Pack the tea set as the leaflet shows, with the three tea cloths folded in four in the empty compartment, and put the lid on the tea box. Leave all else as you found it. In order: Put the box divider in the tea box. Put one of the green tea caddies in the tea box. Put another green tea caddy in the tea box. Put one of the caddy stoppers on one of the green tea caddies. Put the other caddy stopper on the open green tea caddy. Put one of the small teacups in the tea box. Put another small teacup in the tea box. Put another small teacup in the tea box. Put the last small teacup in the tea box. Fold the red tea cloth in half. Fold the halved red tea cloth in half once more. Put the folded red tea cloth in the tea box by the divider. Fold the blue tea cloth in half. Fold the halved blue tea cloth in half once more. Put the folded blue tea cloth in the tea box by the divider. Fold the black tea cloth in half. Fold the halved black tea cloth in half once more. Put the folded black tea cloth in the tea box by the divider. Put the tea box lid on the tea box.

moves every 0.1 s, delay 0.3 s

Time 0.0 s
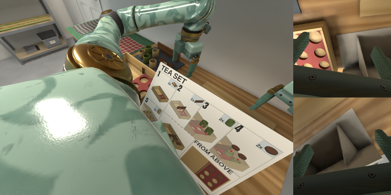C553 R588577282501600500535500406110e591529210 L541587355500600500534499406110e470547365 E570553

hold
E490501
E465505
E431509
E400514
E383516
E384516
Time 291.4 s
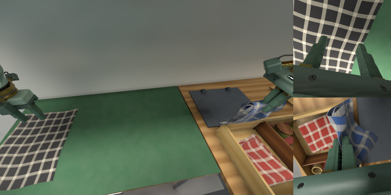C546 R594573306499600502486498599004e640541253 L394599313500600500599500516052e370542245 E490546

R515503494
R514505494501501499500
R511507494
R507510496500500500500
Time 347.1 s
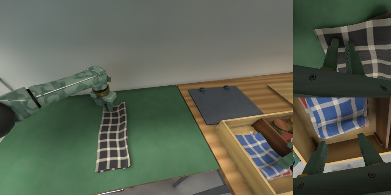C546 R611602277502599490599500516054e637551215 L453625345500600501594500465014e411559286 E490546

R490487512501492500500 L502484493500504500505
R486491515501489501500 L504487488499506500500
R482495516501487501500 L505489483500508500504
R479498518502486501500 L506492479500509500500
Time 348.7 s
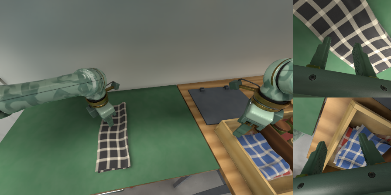C546 R580595304501600499561500579057e637542262 L462611316500600501567501426039e398552280 E490546

R459501509501484501500 L505502479500510501500
R458502508500485501500 L505503479501510501500
R458502508500485501500 L506502479501511500505
R457501508501484501500 L506502479500511500500
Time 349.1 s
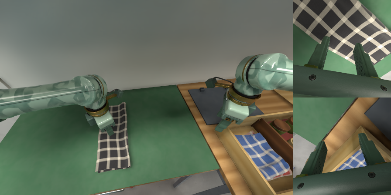C546 R564596309501600500542499591057e630538279 L465611307500600501554501416043e397552279 E490546

R457501508501484501500 L505502479500510500500
R458501508500485501500 L505502479501510501500
R457501508500485501500 L505502479501510501504
R457502508500484501500 L506502479501511500500
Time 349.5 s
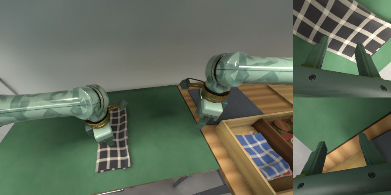C546 R547597312501600501520499598057e616537295 L467612298500600503541503409048e397553279 E490546

R458502508500484500500 L506503479501511500500
R463501507500486500500 L505502481500509500500e503507501
R468500506501488501500 L504501483500508500500
R477500504501492501500 L503501488500506500500
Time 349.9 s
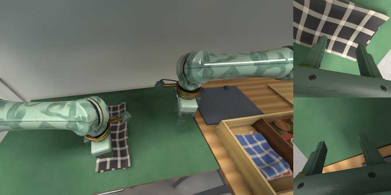C546 R529597316501600500497500600057e600537307 L469613289499600505526505404052e398555279 E490546

R486500502500495501500 L502501493
R494500501 L502500496500501500500
hold
R500499500501500500500
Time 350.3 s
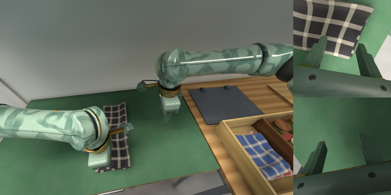C546 R518597318500600500484500599057e590537312 L470614284500600505518505402052e398556279 E490546

hold
L500500500
L500503499
L500507498
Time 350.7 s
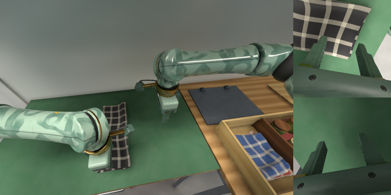C546 R518597318500600501483499599057e590537312 L471614283500600505517505402052e399556280 E490546

R500500499 L500512496500500501500
L501516495
L501518495
L501518495501500500500
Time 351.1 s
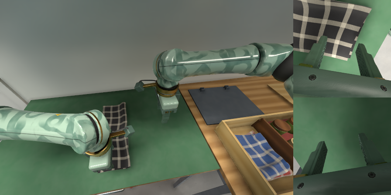C546 R518597318500600501483499599057e590537312 L471617283499600505517505402052e399558279 E490546

L500514496
L500509498
L500506499
L500504499
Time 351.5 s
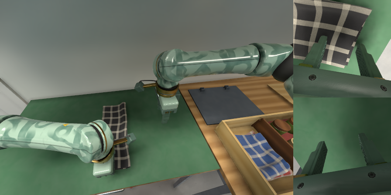C546 R518597318500600501483499599057e590537312 L471624281499600505517506402052e400564278 E490546

L500503500
L500502500500500500503
hold
hold
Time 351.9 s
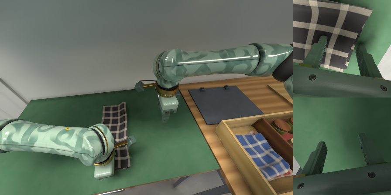C546 R518597318500600501483499599057e590537312 L471626281499600505517505402052e399565278 E490546

hold
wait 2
L500503500500500501493
L500503502500500501488
L499502505
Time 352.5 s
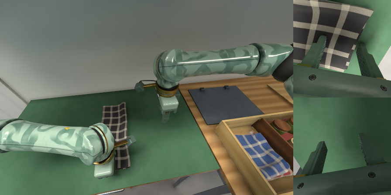C546 R518598318500600501483499599057e590538312 L471625281499600505517505402055e399565277 E490546

L499502506502500500494
L498502507
L498502507502499500494
L498502507
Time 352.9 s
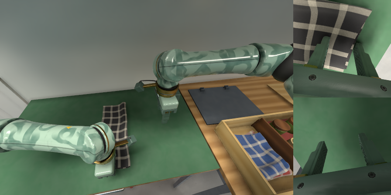C546 R518597318500600501483499599057e590538312 L471626281499600504517504401039e400565278 E490546

L499502506501500501494
L499502506501500501500
L499502505501500500495
L499502505
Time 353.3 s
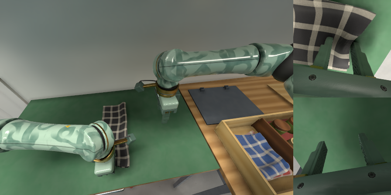C546 R518597318500600501483499599057e590538312 L471626283499600504517504402028e399565278 E490546

L499502504
hold
hold
hold
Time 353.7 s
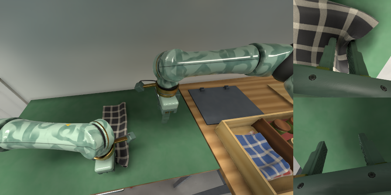C546 R518597318500600501483499599057e590538312 L471626284499600505517505402022e399565277 E490546

L499502502501500501495
L499502504500500501490
L499502504
L499502504500500500494
L499502505501500500494
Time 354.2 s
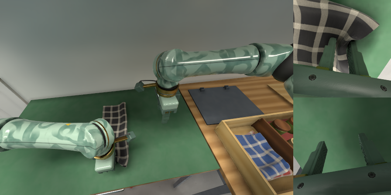C546 R518597318500600501483499599057e590538312 L470626285499600506517506402013e399565278 E490546

L498502506
hold
hold
hold
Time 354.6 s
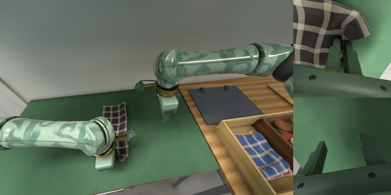C546 R518597318500600501483499599057e590538312 L470626286499600505517505402008e399565278 E490546

hold
L499500503
L499498503
L499495504
L499490504
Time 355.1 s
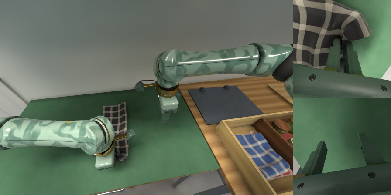C546 R518597318500600501483499599057e590538312 L470625287499600506517506402008e399565277 E490546

L499487505501499500500e500493501
L499486506e500493501
L499485508500500500490
L499485510
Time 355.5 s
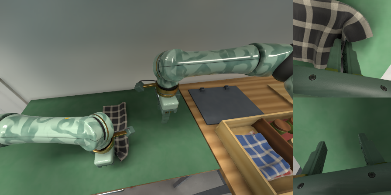C546 R518597318500600501483499599057e590537312 L470622289499600506517506402006e398562278 E490546

L498486512
L498486513499500500500
L497486514
L498486515499500500500
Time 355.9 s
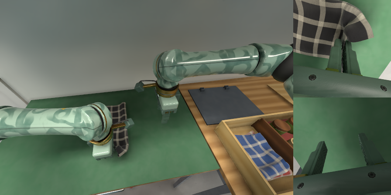C546 R518598318500600501483499599057e590538312 L469616293499600506517506402005e398558279 E490546

L498487514499500500500
L498486514499500500500
L497486514499500499500
L497486515498500499500
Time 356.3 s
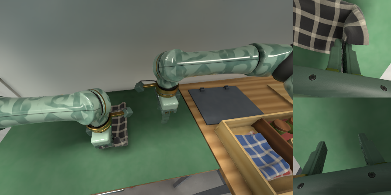C546 R518598318500600501483499599057e590538312 L468611299499600504517504402005e398554280 E490546

L497487515
L498487515499500500500
L498488515499500500500
L497490515498500500500
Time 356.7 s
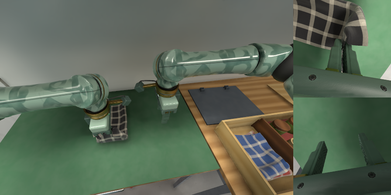C546 R518598318500600501483499599057e590538312 L467605306500600502517502402005e399550281 E490546

L496494516497500500500
L497497517497500499500
L497500518496500499500
L497502518496500499500
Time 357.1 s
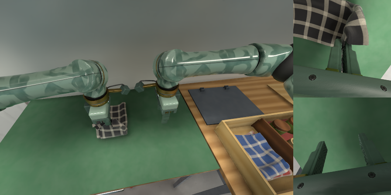C546 R518598318500600501483499599057e590538312 L465601312500600499517499402005e400547282 E490546

L497504517496500499500
L497505517497500500500
L497508516497500500500
L497510515497500500500
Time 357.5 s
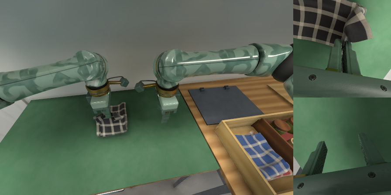C546 R518598318500600501483499599057e590538312 L464602320501600492517492402005e403548284 E490546

L497512514497500499500
L497512514498500499500
L497513514498500500500
L498513514497500500500
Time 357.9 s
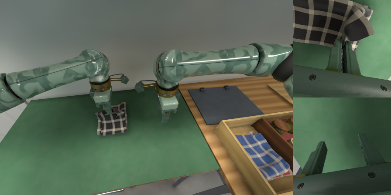C546 R518598318500600501483499599057e590538312 L463606327502599488517487402005e408551286 E490546

L498512514497500499500
L498512513498500499500
L497512513498500500500
L497512513498500500500
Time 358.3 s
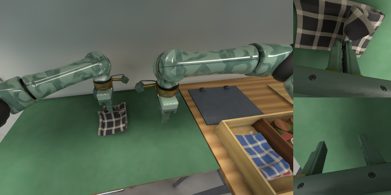C546 R518598318500600501483499599057e589538312 L462611333503599483517483403005e413555288 E490546

L498511512498500500500
L498510511498500500500
L499509510498500500500
L499509509498500499500
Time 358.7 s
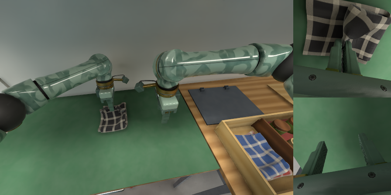C546 R518598318500600501483499599057e590538312 L461617339503598480517480404005e419558290 E490546

L499508508
L499507506499500500500
L499505504
hold
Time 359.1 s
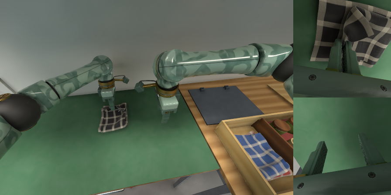C546 R518598318500600501483499599057e590538312 L460621343504597477517477404005e426559291 E490546

L500500501
hold
hold
hold
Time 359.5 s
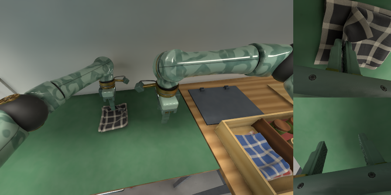C546 R518598318500600501483499599057e590538312 L460622345504597477517476404005e428560292 E490546

L500499500500500500508
L500499501500500500510
L500499502501500500507
L500498503502500500511
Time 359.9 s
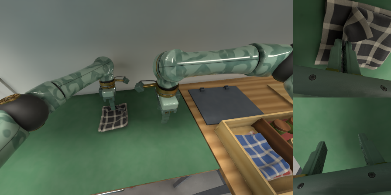C546 R518598318500600501483499599057e590538312 L460622345504597477517477404006e429560292 E490546

L499497504503500500500
L499497505503500500519
L499497507504500501500
L499496509505500501505
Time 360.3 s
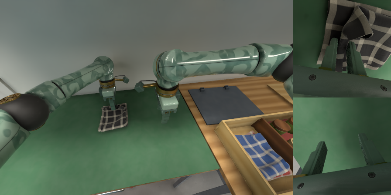C546 R518598318500600501483499599057e590538312 L460621346504598479517479404026e429560292 E490546

L498495509505500501500
L498493509506500501500
L498490509507500501500
L498487507506500501504
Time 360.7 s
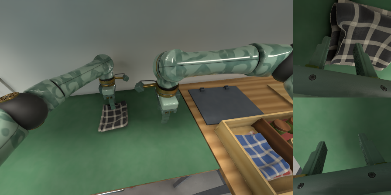C546 R518598318500600501483499599057e590538312 L459620350503599485517485403042e428559292 E490546

L498484504506500501500
L497482502505500501500
L497482499504500501500
L498483497503500500500
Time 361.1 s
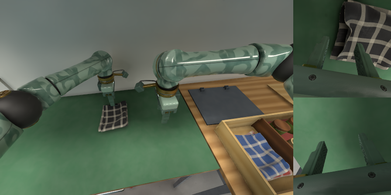C546 R518598318500600501483499599057e590538312 L458615353501600494517494402046e425556292 E490546

L499487497502500500500
L499492498501500500503
L500496499
hold
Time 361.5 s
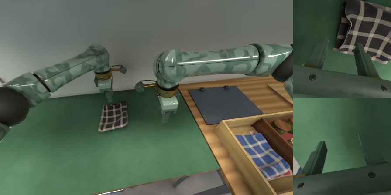C546 R518598318500600501483499599057e590538312 L457608352500600499517499402046e420553291 E490546

hold
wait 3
R498500500 L497499496
R496500500 L492497491500501500500
R491501500501499500500 L485496484500503500500
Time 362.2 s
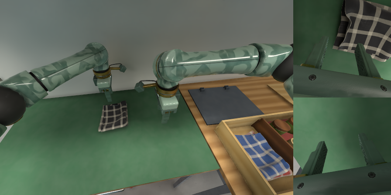C546 R518598318500600501483499599057e590538312 L457608352500600499517499401049e419553291 E490546

R488501500 L480494477500504500500
R485502501501499501500 L474494471500505500500
R483502501501499501500 L470493467500505500500
R482502501502499500500 L468492465500506500500
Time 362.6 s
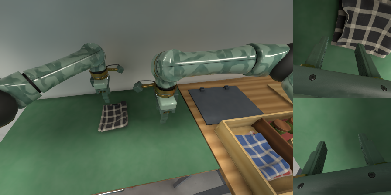C546 R515598318500600501483499598057e586538313 L453606348500600500514500401049e410553287 E490546

R481502501502499500500 L468492465500506500500
R479503501502499501500 L471493464499506501500
R476504501502499501500 L475494462499506501500
R470506501502499501500 L480495460499506500500
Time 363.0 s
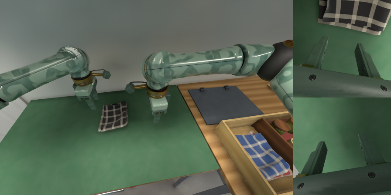C546 R508599319500600503481497598057e579539315 L441604334500600501506501400049e393551276 E490546

R464509501503499501500 L483496457499507500500
R459510501504499501500 L488498455499507500500
R456510502504498501500 L492499454499507500500
R455511501504498501500 L493500453499507500500
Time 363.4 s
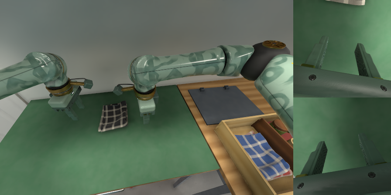C546 R497602320499600506480494598057e567541317 L431602318500600501498501400049e380550263 E490546

R455511501504498501500 L493500454499508500500
R459510501504498501500 L494500457499507500500
R465509501503499501500 L495499463499506500500
R476506501502499502500 L497499474499504500500
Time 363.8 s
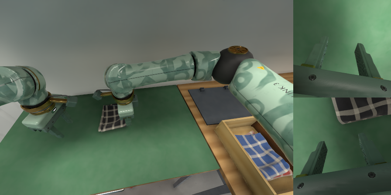C546 R478606321498599511478489597057e549544316 L427601299500600501487500401049e372549249 E490546

R485504501502499501500 L498500484
R493501501 L499500492500501500500
hold
hold
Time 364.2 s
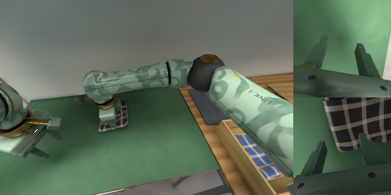C546 R465610321497599514476486596057e538547313 L425601285500600500480500402049e369548240 E490546

hold
hold
hold
R500502500
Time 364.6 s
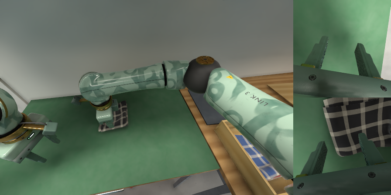C546 R464610321497599515476485596057e538547313 L425601284500600500479500402049e369548239 E490546

R500506500
R500511501
R500515501
R500518501500500501500
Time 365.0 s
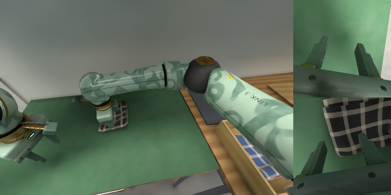C546 R464611321496599515476485596057e537548313 L425601284500600500479500402049e369548239 E490546

R499519501
R500517501
R500513500
R500509500
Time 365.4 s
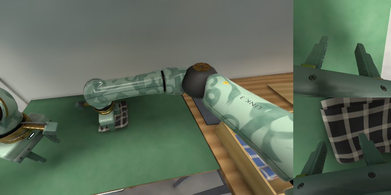C546 R464618322496599515476485596057e537553312 L425601284500600500479500402049e369548239 E490546

R500506500
R500504500
R500504499
R500503499
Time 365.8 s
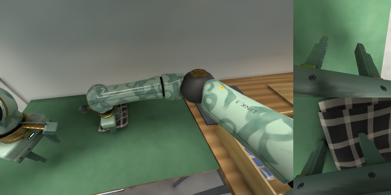C546 R464623322496599515476484596057e537556311 L425601284500600500479500402049e369548239 E490546

hold
hold
R500502501500500500495
R500502502500500500489
R500502504
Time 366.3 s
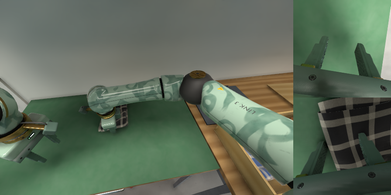C546 R464624323496599515476485596057e537557311 L425601284500600500480500402049e369548239 E490546

R500502504501500500494
R499502506
R499501505501500500493
R499501505 L500500500
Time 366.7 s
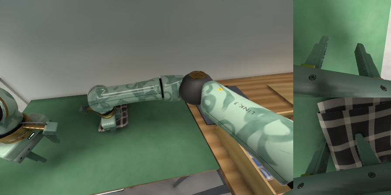C546 R463624323496599514476485596040e536557311 L425601284500600500479500402049e369548239 E490546

R499501505501500501494
R499501505
R499501505
hold
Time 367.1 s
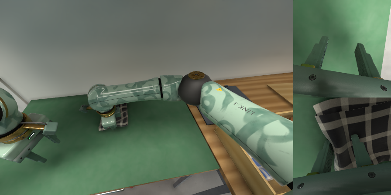C546 R463624325496599515476485596028e536557311 L425601284500600500480500402049e369548239 E490546

hold
hold
R499501503501501500493
R499501504501501500490
